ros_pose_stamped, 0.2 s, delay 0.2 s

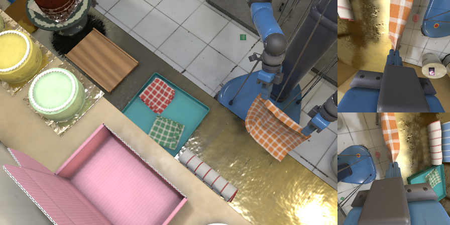R 326 17 1014, 36 36 -86, 93 -5 36, 2. L 338 218 1010, 33 -1 -95, -94 4 -33, 2. Base. Camera 863 80 2078, -20 -26 -94, -69 72 -5
right_pose: {position: {x: 0.3258, y: 0.0169, z: 1.0137}, orientation: {x: 0.676, y: 0.689, z: 0.261, w: 0.002}}
right_gripper: {position: 0.0022}
left_pose: {position: {x: 0.3378, y: 0.2178, z: 1.0097}, orientation: {x: -0.681, y: 0.713, z: -0.119, w: 0.114}}
left_gripper: {position: 0.0024}
base: {forward: 0.0000, left: 0.0000, turn_left: 0.000}

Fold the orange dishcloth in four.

right_pose: {position: {x: 0.3101, y: 0.0142, z: 0.9599}, orientation: {x: 0.700, y: 0.680, z: 0.212, w: -0.052}}
right_gripper: {position: 0.0030}
left_pose: {position: {x: 0.3266, y: 0.2151, z: 0.9552}, orientation: {x: -0.679, y: 0.728, z: -0.068, w: 0.061}}
left_gripper: {position: 0.0018}
base: {forward: 0.0000, left: -0.0001, turn_left: 0.000}
